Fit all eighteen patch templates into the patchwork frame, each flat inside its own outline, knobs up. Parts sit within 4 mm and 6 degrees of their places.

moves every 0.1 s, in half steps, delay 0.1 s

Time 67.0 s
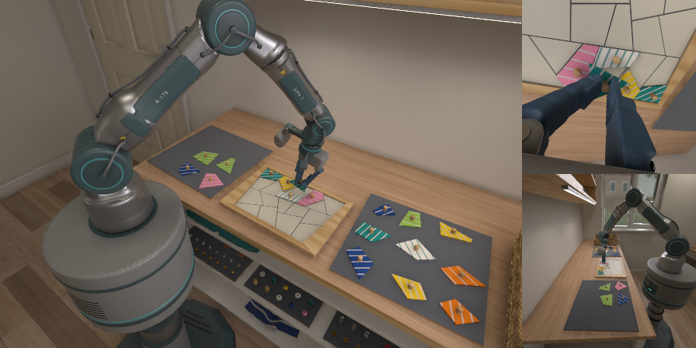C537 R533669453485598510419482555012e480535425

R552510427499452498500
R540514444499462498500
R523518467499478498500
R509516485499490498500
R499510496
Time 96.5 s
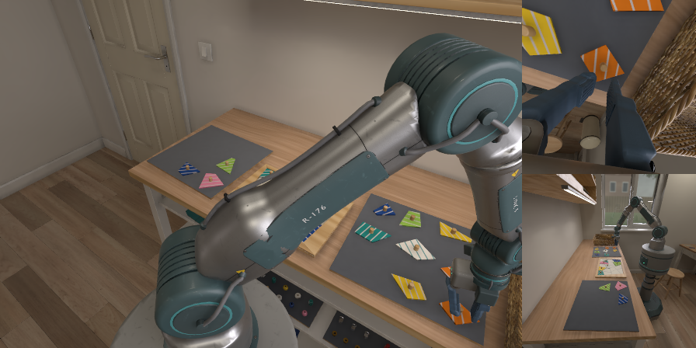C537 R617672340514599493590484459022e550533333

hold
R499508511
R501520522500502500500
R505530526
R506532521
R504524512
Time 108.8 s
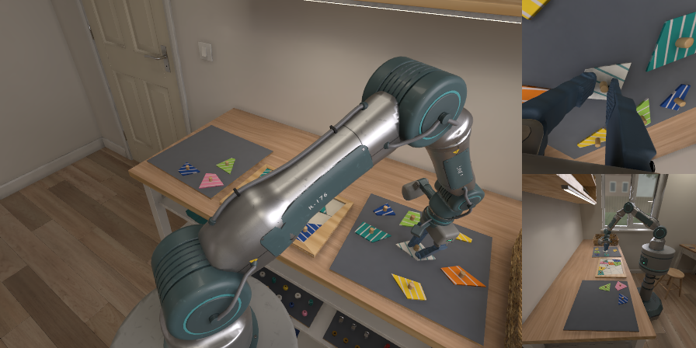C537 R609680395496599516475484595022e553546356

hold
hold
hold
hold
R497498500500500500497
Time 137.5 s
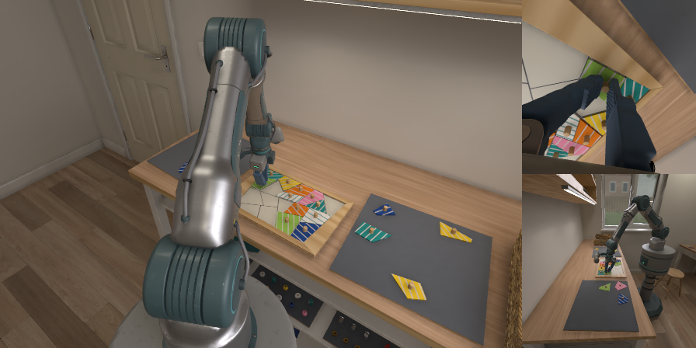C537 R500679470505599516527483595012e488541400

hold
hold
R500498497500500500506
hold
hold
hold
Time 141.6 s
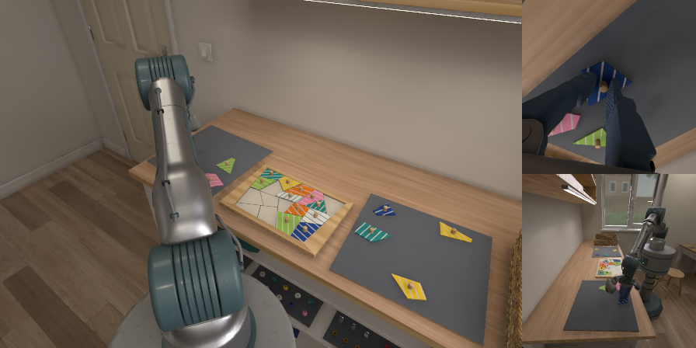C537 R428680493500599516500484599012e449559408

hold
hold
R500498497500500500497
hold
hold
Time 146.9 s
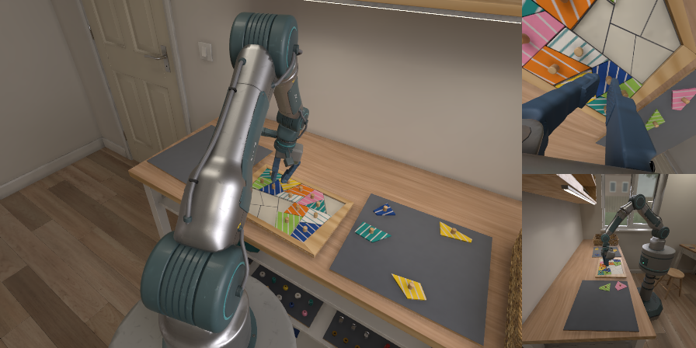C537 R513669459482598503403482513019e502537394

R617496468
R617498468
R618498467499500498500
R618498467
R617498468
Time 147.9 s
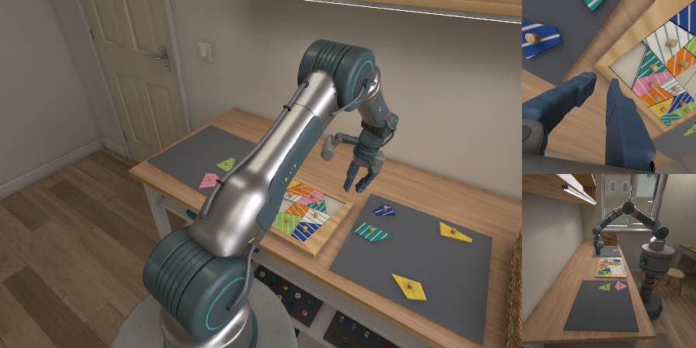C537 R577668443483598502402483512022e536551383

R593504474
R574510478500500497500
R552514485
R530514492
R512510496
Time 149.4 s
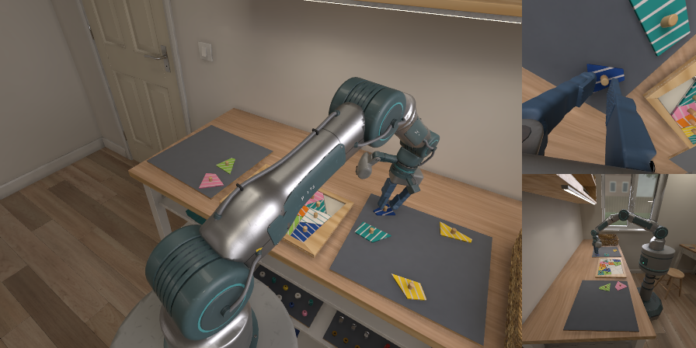C537 R598678434484599501402484511022e546563380

R498506494
hold
R496500498
R496500498500500500488
hold
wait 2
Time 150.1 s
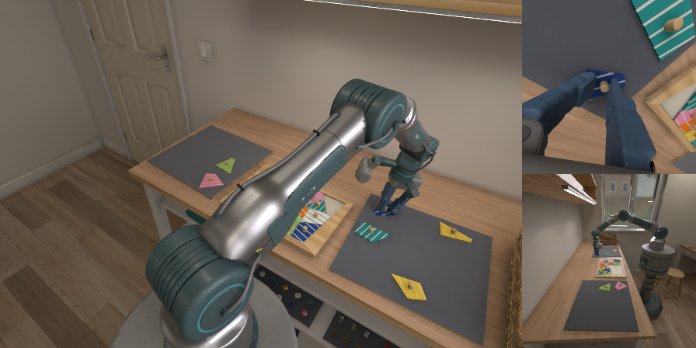C537 R598680433484599502402484511018e547563380

R496500498500500500497
hold
R496498498500500500497
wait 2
R496490498
R494480499
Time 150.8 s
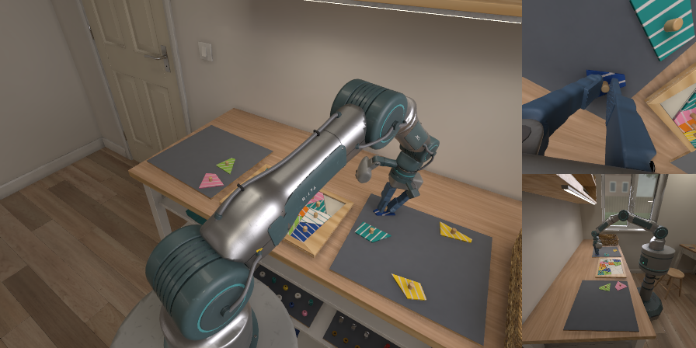C537 R598680433484599502402484511012e547563380

R486460501502496499500
R470448500500490500500
R441448502500480500500
R412460504499472498500
R388476508499466498500
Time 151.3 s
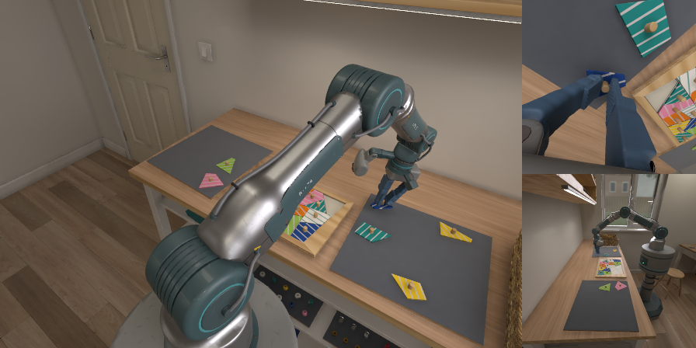C537 R592672433484599501401484504012e542555379

R378490508498464501500
R375498508500464503500
R376498507500464503500
R374498506498464501500
R374498506498464501500
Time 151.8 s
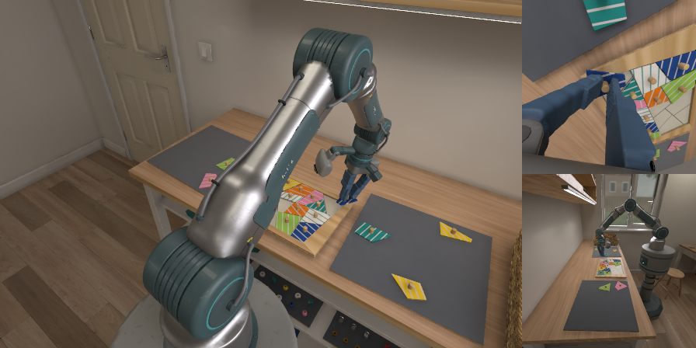C537 R559669435485599495406484470012e523539383

R372498508498464501500
R375496508501464502500
R381500506501462502500
R391502506500464503500
R411510506500470503500
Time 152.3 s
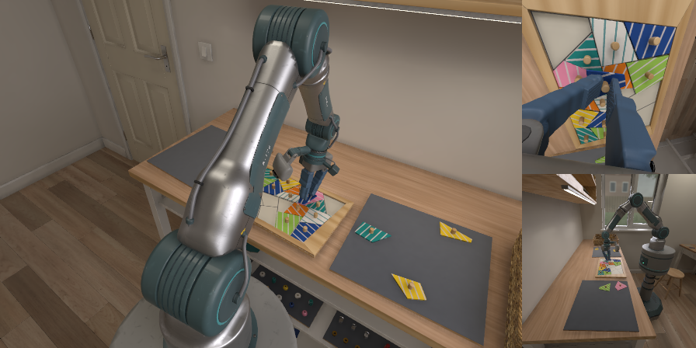C537 R530669437487599491419484444012e510533387

R432514504500476503500
R460518501500486503500
R482516499500494500500
R494510499
hold
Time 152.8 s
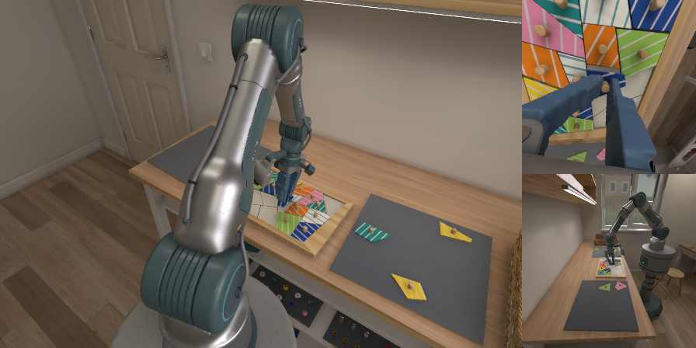C537 R515673438489599488430483430012e502534391

hold
R500496497501500502500
hold
hold
R500510500
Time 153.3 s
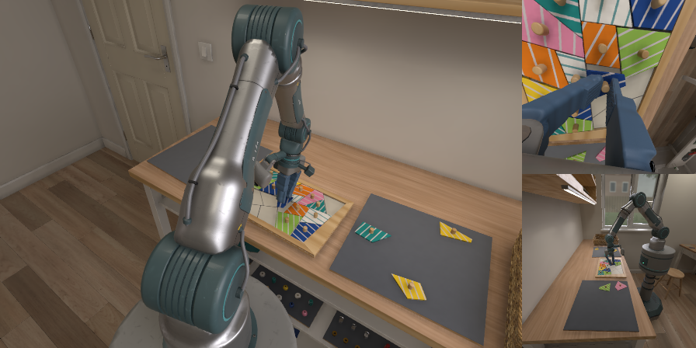C537 R515674438488599488431483430012e502534391

R500522500
R499524498
R499516498500502500500
R502512496
R506508495
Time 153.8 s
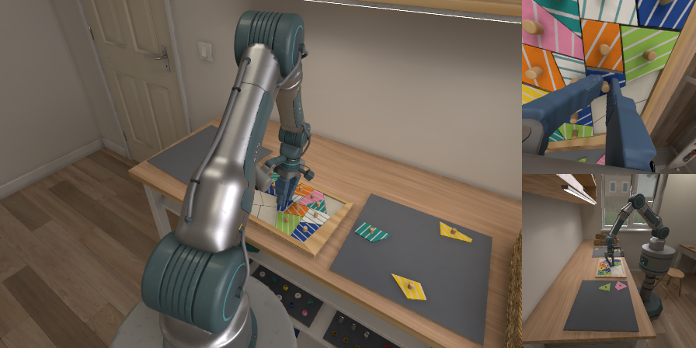C537 R515679438488598488430483431012e503537393

R506502495
hold
R500500497
hold
R500500497500500500505
hold
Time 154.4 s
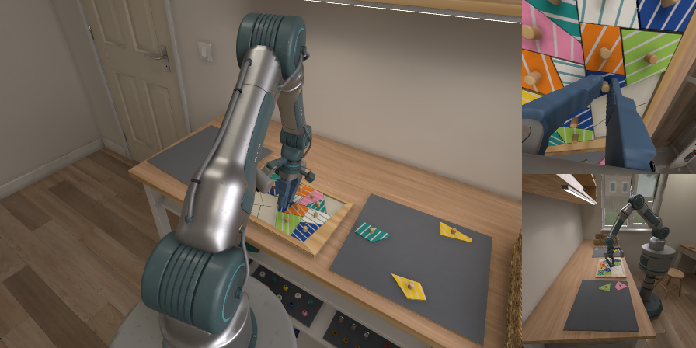C537 R516679438488599488430483431012e504538393

hold
hold
R499498498
R498492497
R498480494
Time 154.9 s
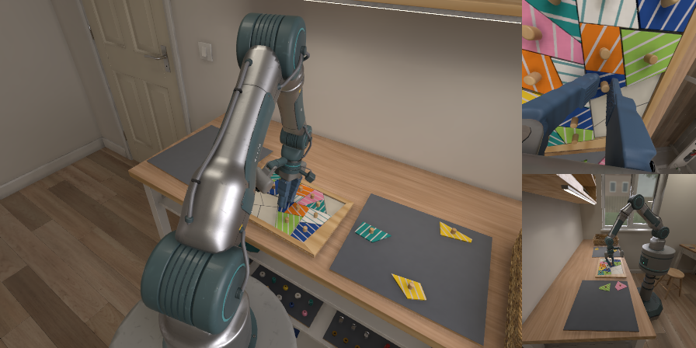C537 R516679438488598488430483431017e504538393

R503460490
R512446483500500500505
R534450462500498500500
R558464438
R576480421500496500500
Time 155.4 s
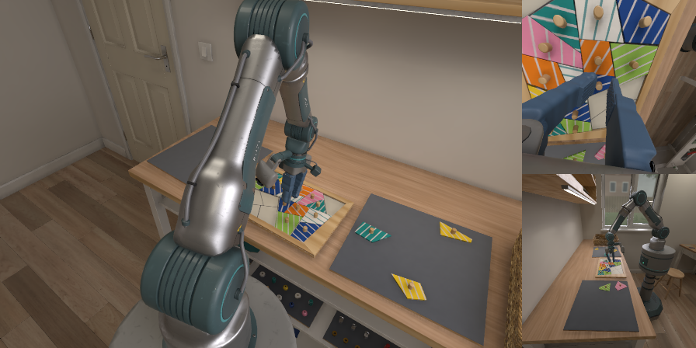C537 R521670432488599488431483430022e504531387

R581492415
R580498413499496498500
R582498414499496498500
R582498414499494498500
R581498412
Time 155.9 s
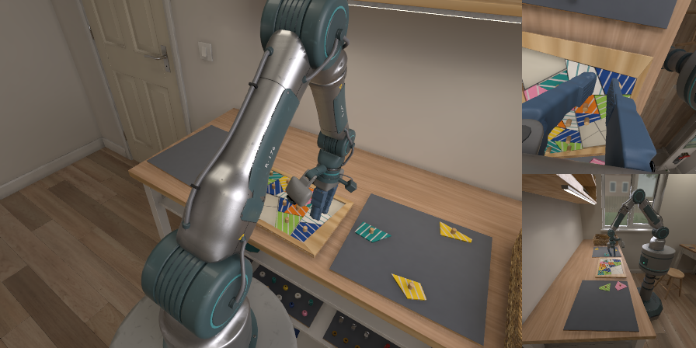C537 R544668409488599488433483427022e518526373

R581498415499496498500
R581498415499496498500
R582498414498496497500
R581498412499496496500
R581498412500496497500
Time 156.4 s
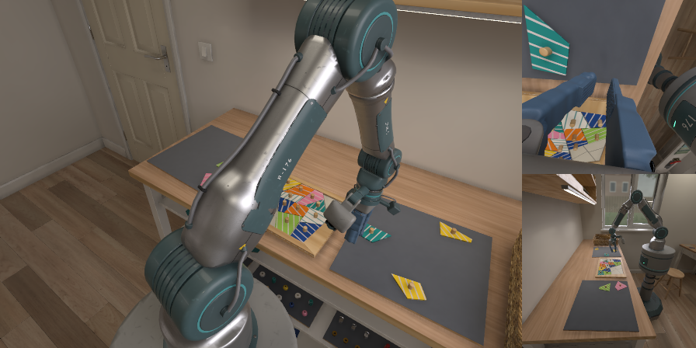C537 R565668387489599488436484425022e529525361

R580498413499496498500
R578500417499496498500
R575502424498494497500
R561506435
R547512449499496498500
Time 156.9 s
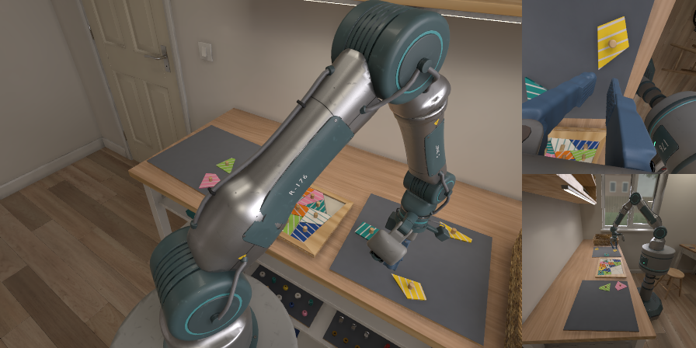C537 R584669368489599488439484423022e539528350

R528516468
R517514482499498498500
R505508494
hold
hold
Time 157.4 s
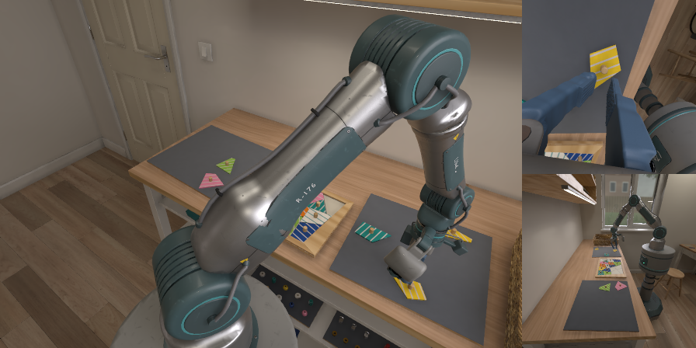C537 R589672363490599487440484422022e543531348

hold
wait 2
R496496501
hold
R496498501
hold
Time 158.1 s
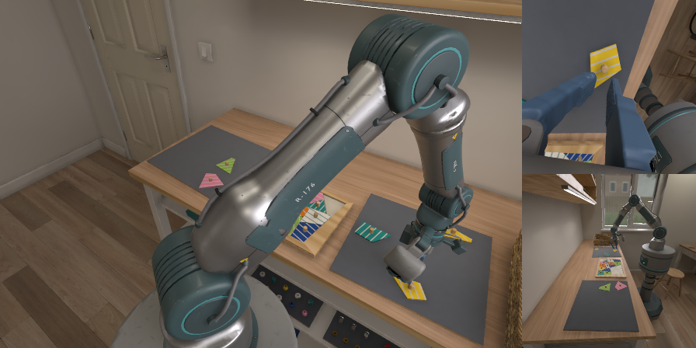C537 R588672363490599487440484422022e543531349

hold
R505508494
R513522487
R516534485
R515534486
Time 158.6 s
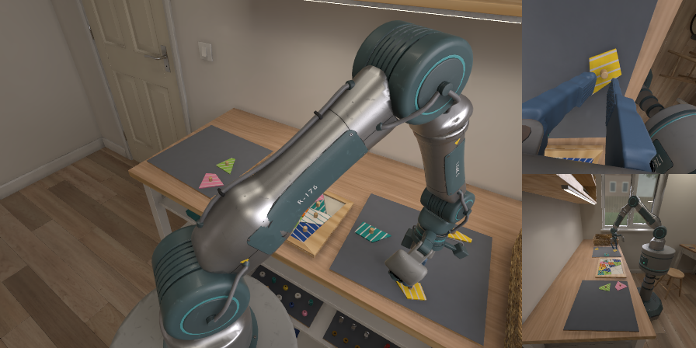C537 R591676362490599487440484422022e546534348

R507524490
R504512495
R499504498
hold
hold
R497500500502498499488
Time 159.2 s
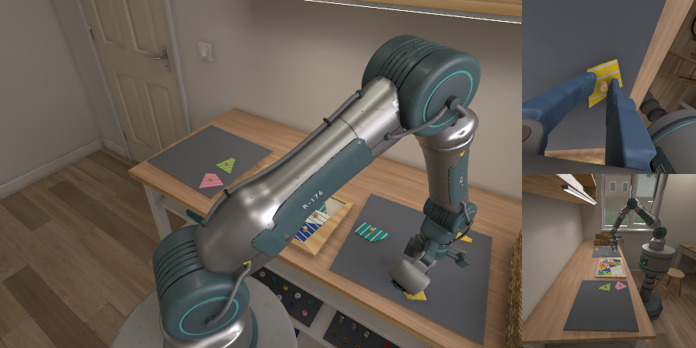C537 R592680361490599487440484422022e549537348

hold
hold
hold
hold
hold
R496500498500500500497
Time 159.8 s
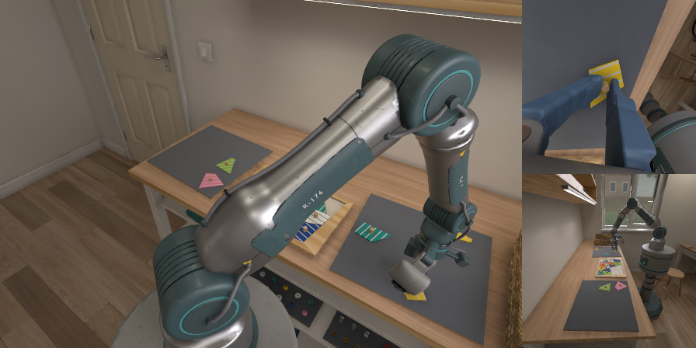C537 R592680361490599488440484421012e549537348

hold
hold
R496492498
R494480499
R489462506
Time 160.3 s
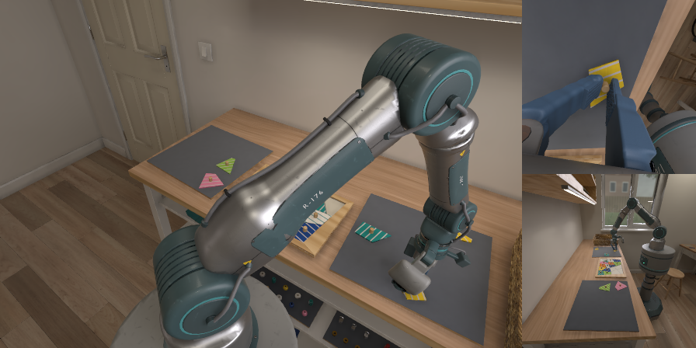C537 R592679361490599488440484421012e548536348

R478450517500502500500
R455450540
R435460560
R419476578500502500500
R411490584
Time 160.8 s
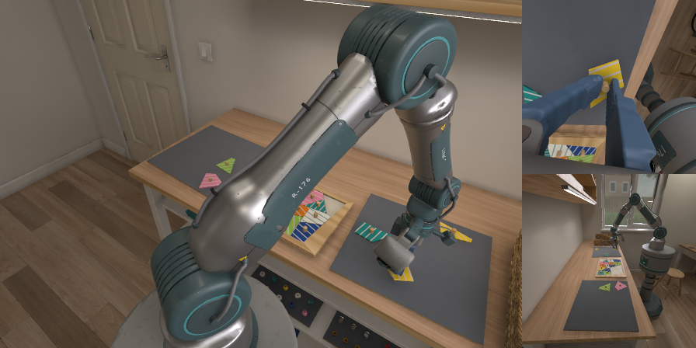C537 R582669370491599487440484422012e540529351

R406498585
R406500585501502502500
R408498586501504502500
R408498586
R406498588501502502500
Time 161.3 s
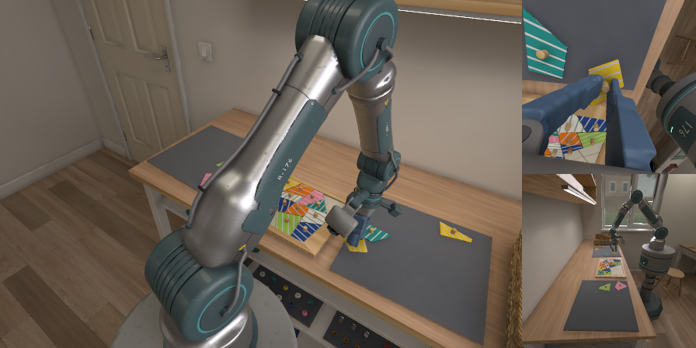C537 R557669394491599487438484424012e524525366

R405498586501502502500
R405498586
R406498588502502503500
R409498588
R409498588501502502500
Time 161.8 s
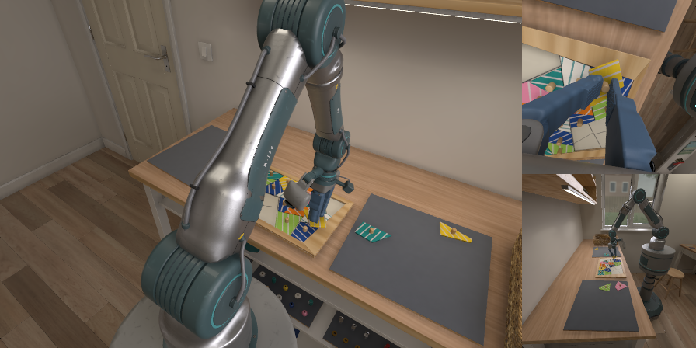C537 R533669416490599487437484424012e511526378

R406498588501504502500
R408500586
R412500583
R419502575501502502500
R432510562
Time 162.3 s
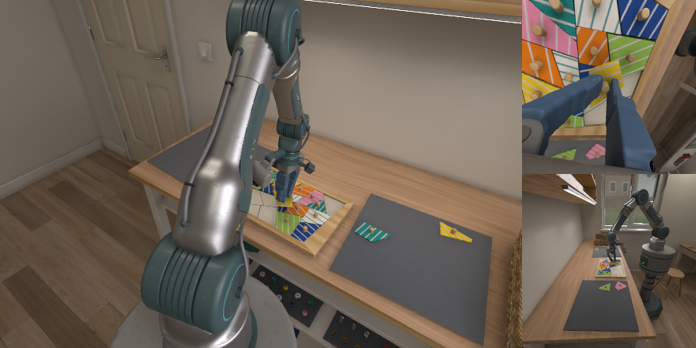C537 R511669437490599487435484426012e498531389

R450516546
R471520528
R487516513504502502500
R497510502
hold
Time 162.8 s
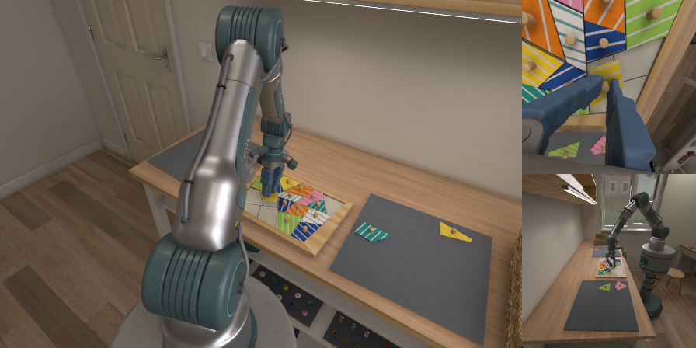C537 R503674445489599488434484427012e495535394

hold
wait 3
R503496498
hold
R503498498
hold
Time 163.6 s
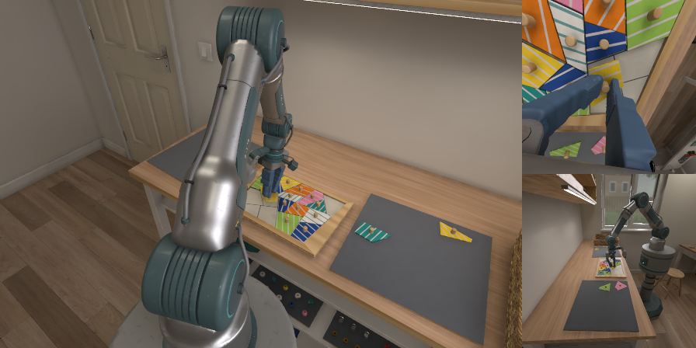C537 R504674444489599488434484427012e495535394

hold
R500508497
R502520499
R502524499
R502518499
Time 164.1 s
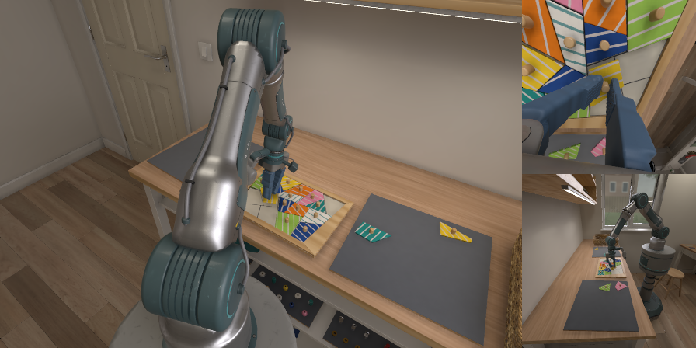C537 R504677445489599488434484427012e496537396

R500512497
R500506500500498500500
R500502500
hold
hold
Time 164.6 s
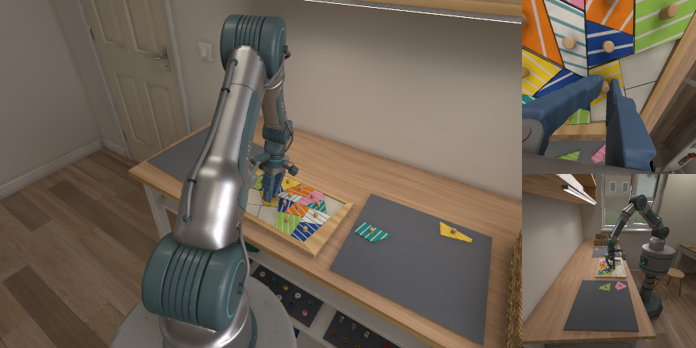C537 R504679445489599488435484426012e496539397

R500500497500500500505
hold
hold
hold
R499494496
R499486496
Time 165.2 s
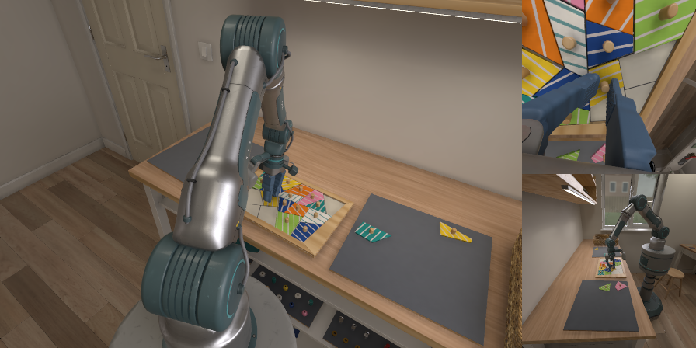C537 R504679445489599488435484426017e496539397

R495470496
R488452501
R470446513500500500505
R441454528
R416472542500502500500
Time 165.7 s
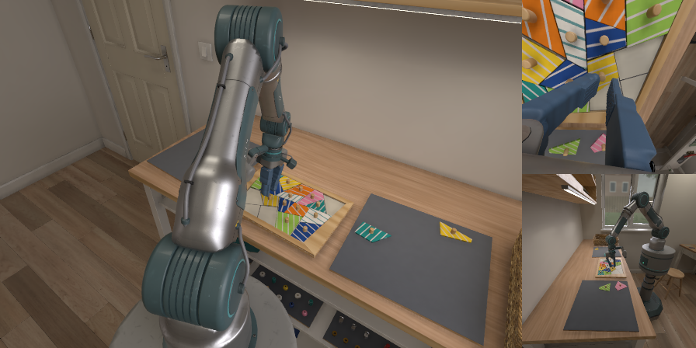C537 R501671446489599488435484426017e493534393

R404486546
R401494548
R401498548
R401498548
R401498548
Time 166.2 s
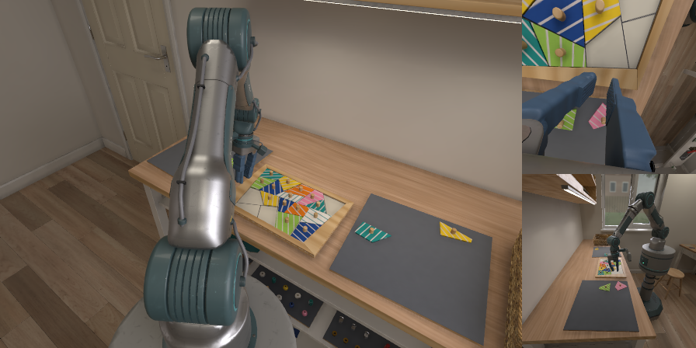C537 R475668459490599488434484427022e477538399

R403498547
R405500548501502502500
R416502542
R430510534
R451514522
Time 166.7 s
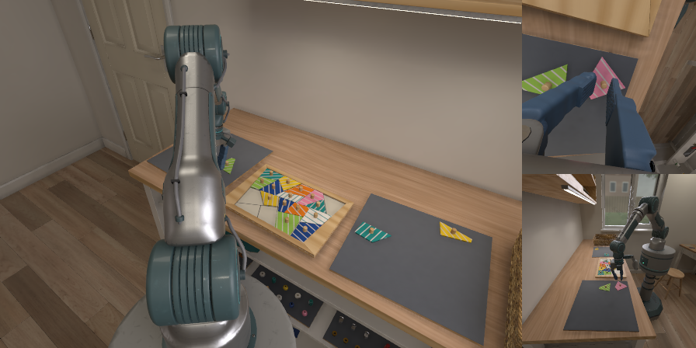C537 R453669470490599488433484427022e467545403

R471514512
R490510503
hold
hold
hold
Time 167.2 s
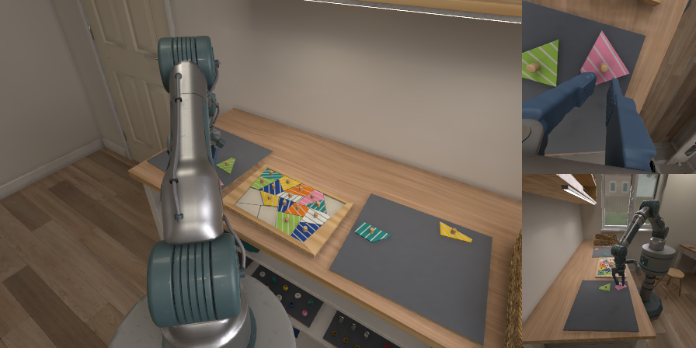C537 R446672474490599488433484427022e463549406

R510508493
R517522487
R522532483500502500500
R518534484
R511526489
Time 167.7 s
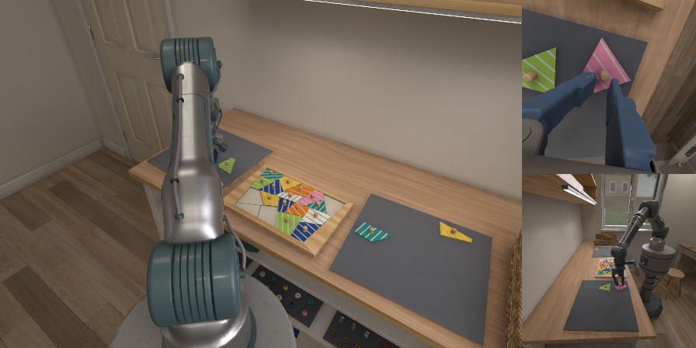C537 R449677471489599488433484428022e464551407

R507514492
hold
hold
hold
R500498497500500500488
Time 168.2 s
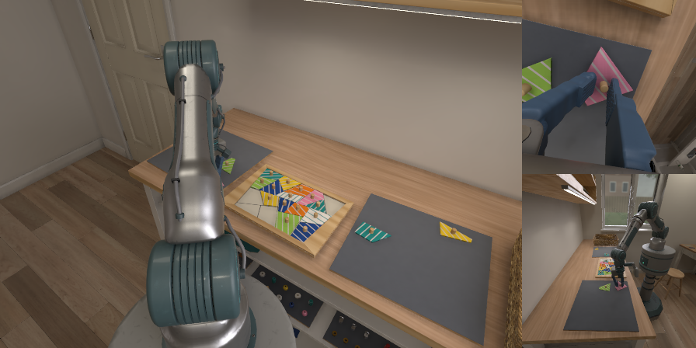C537 R450680470489599488433484428022e465552407

hold
hold
hold
hold
hold
R500498497500500500497
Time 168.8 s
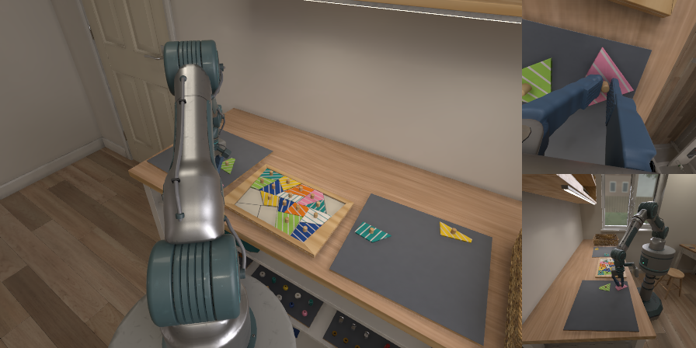C537 R450680470489599488433484428012e465552407

hold
hold
R500490497
R502478496
R511460491501502502500
R525450483501506502500
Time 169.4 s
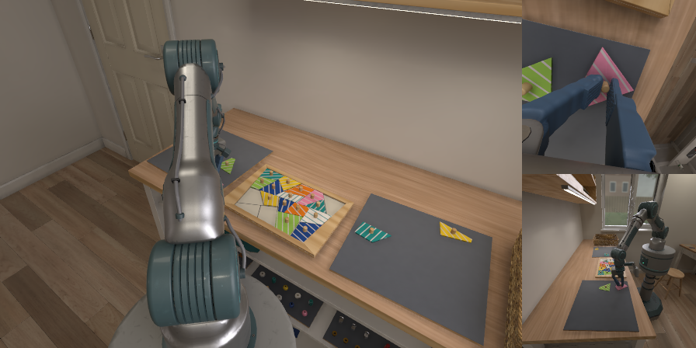C537 R450679470489599488433484428012e465551407

R551450468500514500500
R576460454500520500500
R596476444500524500500
R604490438500526500500
R601500437497526500500
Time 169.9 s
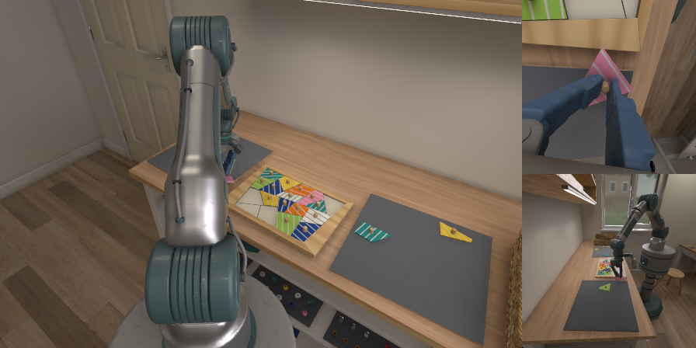C537 R465669462487599490424484437012e474538399

R594504442497526500500
R577510453499522498500
R559514462500518500500
R534518476500510500500
R517516489499504498500
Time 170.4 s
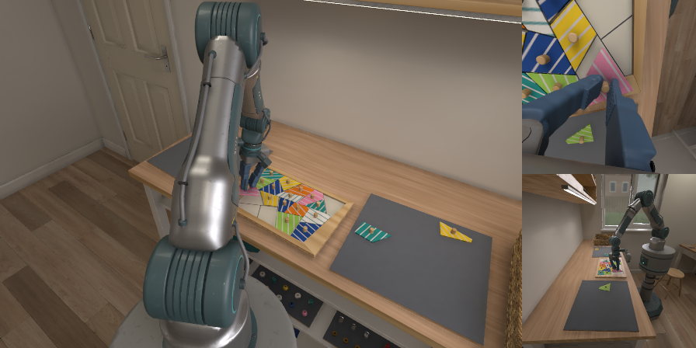C537 R486671449485599493413483454012e486533394

R505510496
hold
hold
hold
R500510497
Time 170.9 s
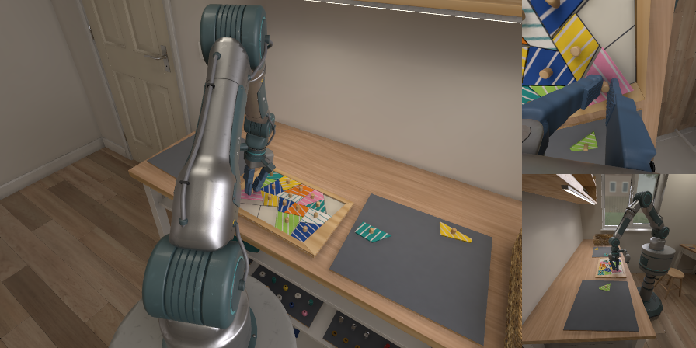C537 R488674448485599492412484456012e488534395

R500520497
R500524497
R502516499
R501512502
R501506504
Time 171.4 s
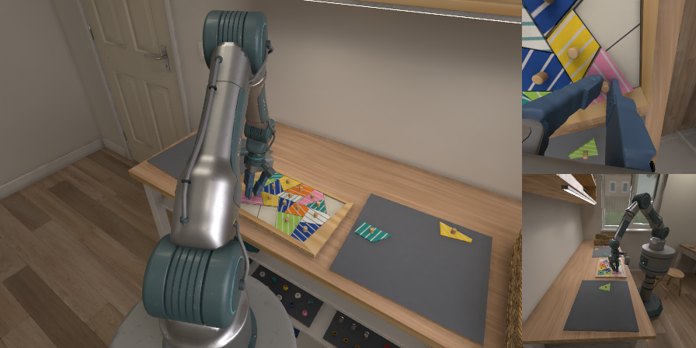C537 R488678448485599492412483456012e488537397

R500502503
hold
hold
R500498497501500502505
hold
hold
